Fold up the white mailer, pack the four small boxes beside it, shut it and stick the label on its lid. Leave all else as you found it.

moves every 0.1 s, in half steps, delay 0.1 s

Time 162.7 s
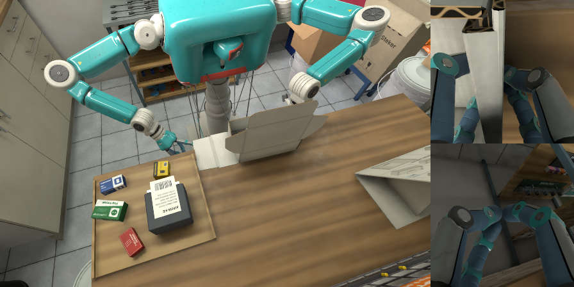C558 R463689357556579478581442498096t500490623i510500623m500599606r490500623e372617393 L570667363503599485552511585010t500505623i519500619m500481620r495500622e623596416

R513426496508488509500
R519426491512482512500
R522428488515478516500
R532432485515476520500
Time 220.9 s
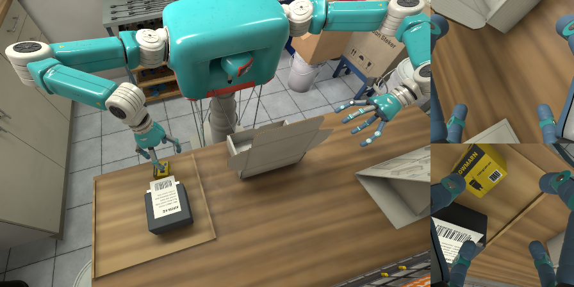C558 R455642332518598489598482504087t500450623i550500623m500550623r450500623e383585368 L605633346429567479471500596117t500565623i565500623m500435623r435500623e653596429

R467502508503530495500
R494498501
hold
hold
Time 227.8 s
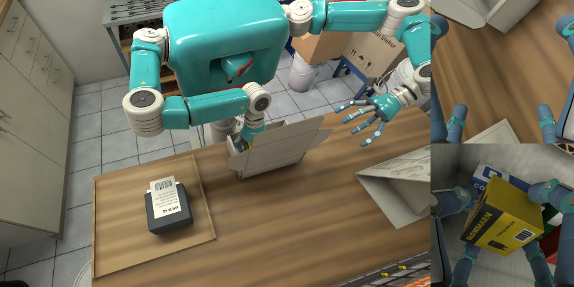C558 R531658340507597478600492495061t500461623i539500623m500535623r462500623e458597334 L605633346429567479471500596117t500565623i565500623m500435623r435500623e653596429

hold
hold
R498496502
R498492502
R500480502e500482502
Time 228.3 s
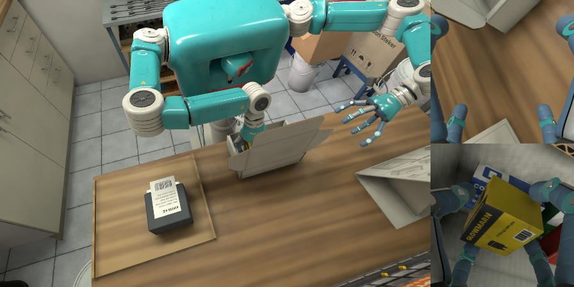C558 R530657341507597478600492495066t500460623i540500623m500540623r460500623e458597334 L605633346429567479471500596117t500565623i565500623m500435623r435500623e653596429

R500464502
R500440502
R498424502
R500444502
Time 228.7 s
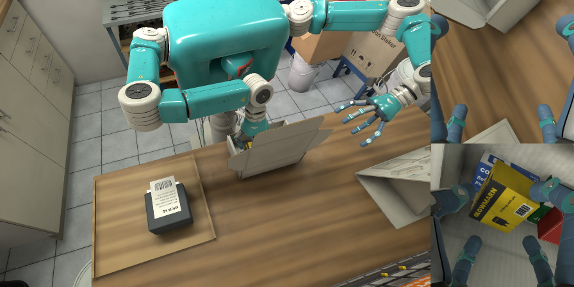C558 R531648341507597478600492495066t500460623i540500623m500540623r460500623e458592334 L605633346429567479471500596117t500565623i565500623m500435623r435500623e653595429

hold
hold
R498498500
R492494503502502498500t500495500i504500500m500505500r495500500 L495498505496504499500
R457480511520520485500t500487500i513500500m500513500r487500500 L475500522479520495500
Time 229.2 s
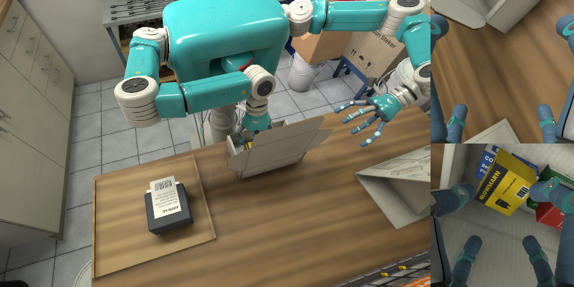C558 R531644341507597478600492495066t500460623i540500623m500540623r460500623e458588335 L605633346429567479471500596117t500565623i565500623m500435623r435500623e653595429

R418466518538538471500t500480500i521500500m500521500r479500500 L456504542460536491500
R396460522545546466500t500479500i522500500m500521500r478500500 L444504552451546486500
R398462519546542462500i515500500 L444506552449548486500
R411476501543530452500e327538547 L446508552449548488500
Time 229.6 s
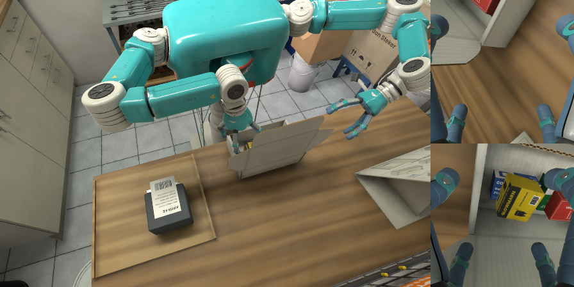C558 R516638344520598497593480470104t500441623i558500623m500558624r442500624e435591334 L597634353429567479494525597117t500565623i565500623m500435623r435500623e654596434

R419494477535516443500t500497500e331548571 L447506547454544490500
R424506460526506435500t500499500 L467500530470528493500
R434512454520502436500 L490500512
R460508466511500458500t500501500
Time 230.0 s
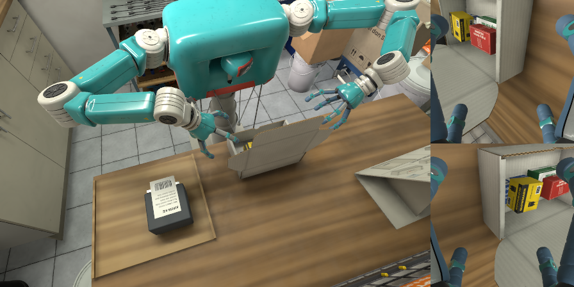C558 R499636341558580517575458449118t500434623i566500623m500565623r434500623e399601347 L587636362429567479525552582117t500565623i565500623m500435623r435500623e655597439

hold
R502498500500500498500
hold
hold
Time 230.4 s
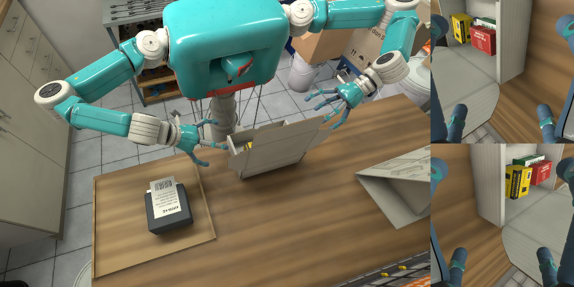C558 R495636336572567521565447446117t500434623i566500623m500565623r434500623e391606354 L587636362429567479525553581117t500565623i565500623m500435623r435500623e655597439

hold
hold
R498500502
hold
hold
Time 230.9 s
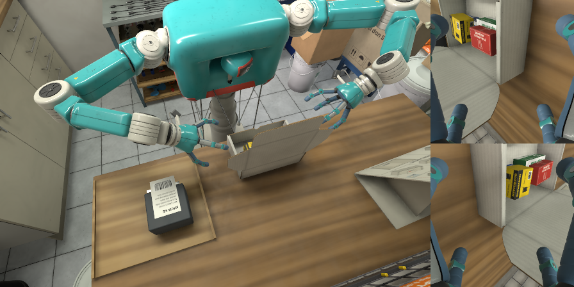C558 R495637336571567521565447446117t500434623i566500623m500565623r434500623e391606354 L587636362429567479525553581117t500565623i565500623m500435623r435500623e655597439

R500498502
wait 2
R498460478515514504500 L470494491495500517500
R498422454530528509500 L439492478490500534500e500534476
R508414440534532510500 L428494471489498542500e497548470
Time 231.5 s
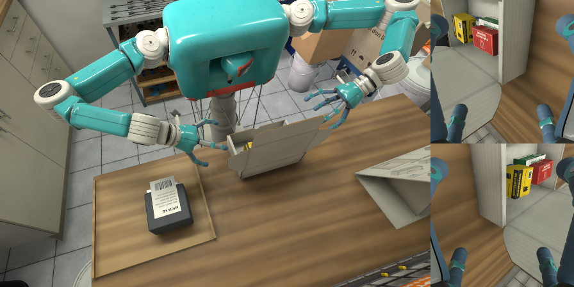C558 R495634335571567521564450441117t500434623i566500623m500565623r434500623e392605353 L585635361426563478523555580117t500565623i565500623m500435623r435500623e655598438

R524426439532530509500 L429494473489498542500
R542438434527528506500 L431496475489500540500e491584469
R557446430523528506500 L439502478488500538500e483604472
R563452429521526507500 L459514485491498532500e480608487
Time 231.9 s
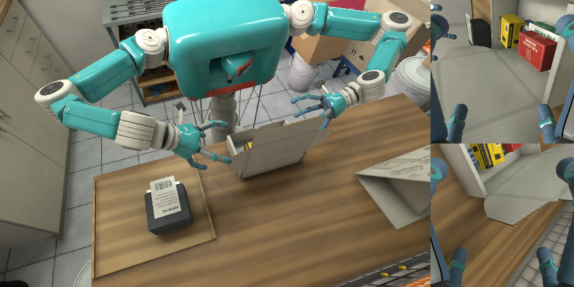C558 R500618321572567521551471419117t500434623i566500623m500565623r434500623e402599346 L569634354411536473504566575117t500565623i565500623m500435623r435500623e654611431

R565452430519526505500 L480524491494498525500e480596503
R566452432519526505500 L491524497496500515500e483568505
R567454440519524505500 L496518501e488536502
R580464470511514502500 L498514502e494518503
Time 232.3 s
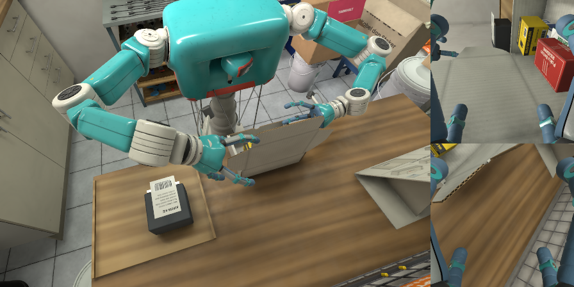C558 R516607304572567518533489406117t500434623i566500623m500565623r434500623e426592336 L563639351406517472491569571117t500565623i565500623m500435623r435500623e649632430

R594474504502506500500 L500512502
R595484523 L499512504r497500500
R588492530e558486496 L499510504502500500500t500501500r496500499
R579502533 Lr495500499
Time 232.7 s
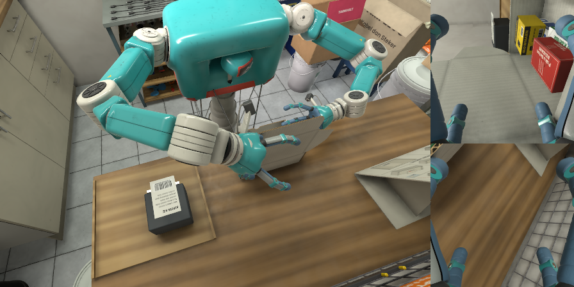C558 R533603304572567517529492405117t500434623i566500623m500565623r434500623e439590334 L563640351406517471491570570116t500565623i565500623m500435623r438500624e649633430

R565506538498500498500 Lt500502500r495500499
R534504543491500497500 Lr494500498
R500496551485500496500 Lr493500498
R483496556483500495500
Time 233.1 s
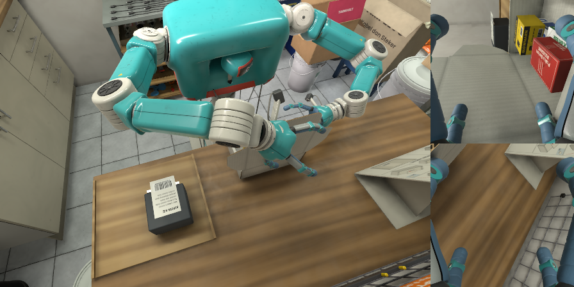C558 R546604312573567515529490405117t500435623i566500623m500565623r434500623e445588334 L563640351406517471491571570117t500565623i565500623m500435623r437500624e649633430

R481502558485500494500t500499500 Lr492500498
R485512553489500496500e455492508 Lt500502499r492500497
R486524549493498497500e466498506 Lt500503499m500498499r492500497
R490540538t500494499e474510502
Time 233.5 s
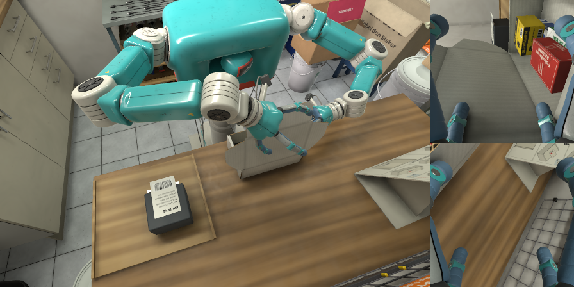C558 R543605323576565507528478406113t500439624i566500623m500565623r434500623e435587335 L563640352406517471492571570112t500564624i565500623m500438624r436500624e649633430

R494552525498498502500t500492498e482514501 Lm500492498
R498560511497500507500t500491498 Lt500505499m500490497r493500497
R501562496496502511500t500491498 Lm500489497
R505556481499502516500t500491498 Lm500488497
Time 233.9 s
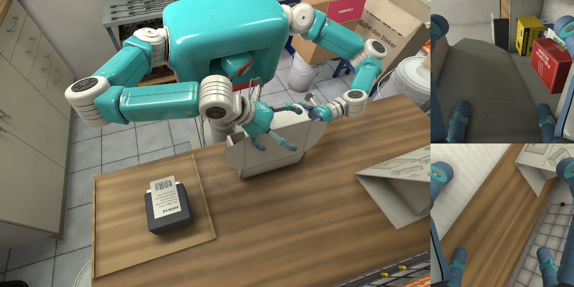C558 R541613329575566507528477407114t500438624i566500623m500565623r434500623e431589335 L563640352406517471492572569110t500564624i565500623m500440625r435500624e649633430

R509548470499504520500 Lm500489497r492500497
R512538462502504522500 Lt500504498r491500497
R511530460503502520500t500501500
R508518472t500504501 Lm500503501r490500497
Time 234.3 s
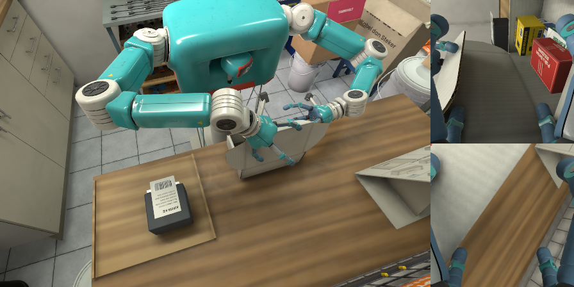C558 R543623324566575506529482406124t500428621i566500623m500565623r434500623e437590334 L563640352406518471491571570123t500565623i565500623m500429622r436500624e649633430

R503504491t500505502 Lm500506502
R492484515499500492500t500507502 Lt500505499m500507502
R483466533501498482500t500507502 Lm500506501r489500496
R480446526507496479500t500506502
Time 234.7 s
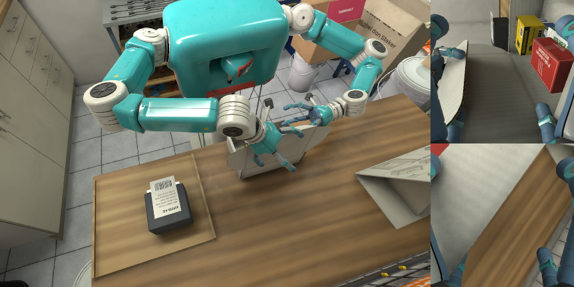C558 R543624323564576507529484406122t500430622i566500623m500565623r434500623e439590334 L563640351406517471491570570119t500565623i565500623m500432623r436500624e649633430

R479434506511496482500t500504501 Lm500501500r488500496
R467434483512498490500t500504501 Lm500499500
R448442470512500496500e467486510
R425456474508500501500t500501500
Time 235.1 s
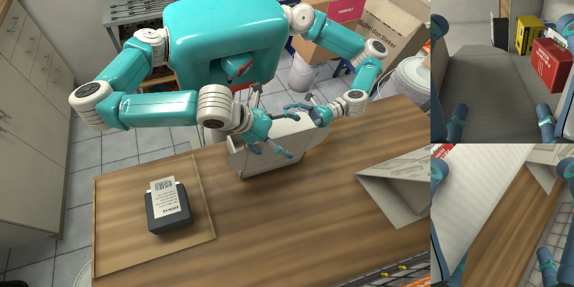C558 R536610324573567514529488405115t500436624i566500623m500565623r434500623e429590336 L563640352406517471491571570117t500566623i565500623m500435623r435500624e649633430

R409470491505500503500t500498500 Lr488500495
R414496521501494504500 Lt500504498
R429518548495488505500
R440536567489484506500
